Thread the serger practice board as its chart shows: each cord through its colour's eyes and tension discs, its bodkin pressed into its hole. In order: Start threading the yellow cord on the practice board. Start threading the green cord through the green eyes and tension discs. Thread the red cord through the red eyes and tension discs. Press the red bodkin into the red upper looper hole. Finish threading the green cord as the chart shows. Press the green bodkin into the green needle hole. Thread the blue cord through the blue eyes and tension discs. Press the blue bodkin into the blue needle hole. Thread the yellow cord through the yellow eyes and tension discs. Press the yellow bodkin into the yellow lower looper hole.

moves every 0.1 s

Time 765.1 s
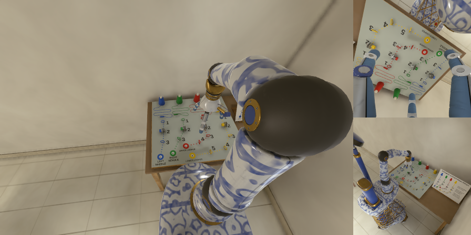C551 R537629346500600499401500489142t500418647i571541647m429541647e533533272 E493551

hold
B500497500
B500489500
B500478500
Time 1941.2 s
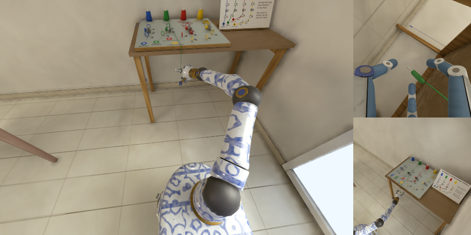C551 R508633456456544578478410538070t500457645i537522646m463521645e564583334 E494551

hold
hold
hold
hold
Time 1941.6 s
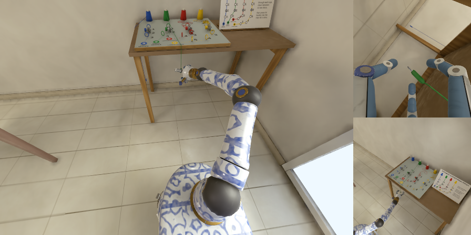C551 R508633456456544578478410538070t500457645i537522646m463521645e564583334 E494551

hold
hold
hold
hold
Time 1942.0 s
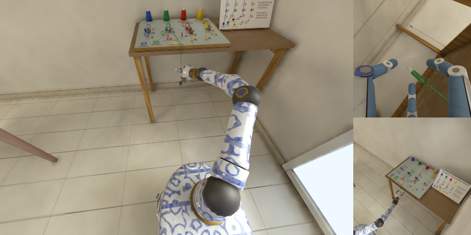C551 R508633456456544578478410538070t500457645i537522646m463521645e564583334 E494551

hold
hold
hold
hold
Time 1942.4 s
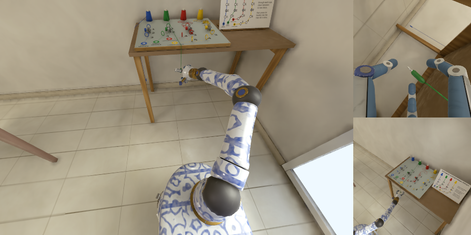C551 R508633456456544578478410538070t500457645i537522646m463521645e564583334 E494551

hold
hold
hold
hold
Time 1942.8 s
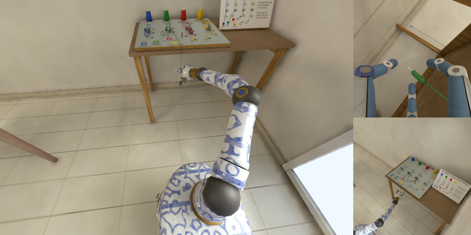C551 R508633456456544578478410538070t500457645i537522646m463521645e564583334 E494551

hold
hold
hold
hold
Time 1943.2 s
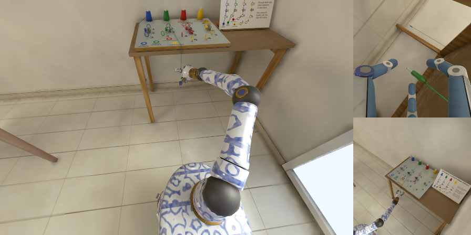C551 R508633456456544578478410538070t500457645i537522646m463521645e564583334 E494551

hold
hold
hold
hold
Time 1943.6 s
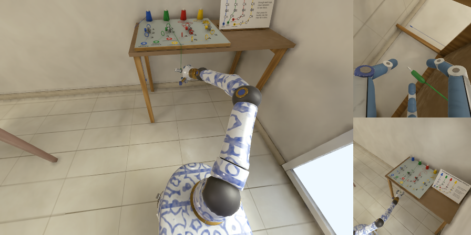C551 R508633456456544578478410538070t500457645i537522646m463521645e564583334 E494551

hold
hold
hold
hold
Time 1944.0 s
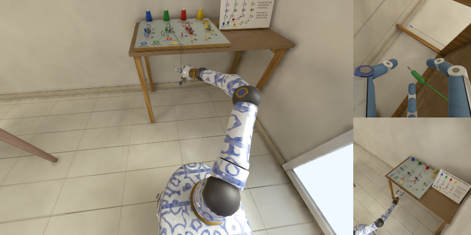C551 R508633456456544578478410538070t500457645i537522646m463521645e564583334 E494551

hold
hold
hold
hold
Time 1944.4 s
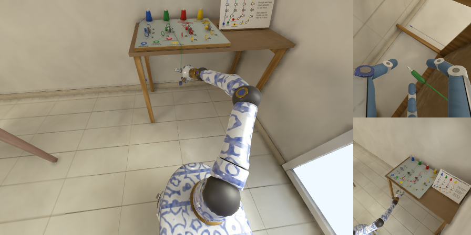C551 R508633456456544578478410538070t500457645i537522646m463521645e564583334 E494551

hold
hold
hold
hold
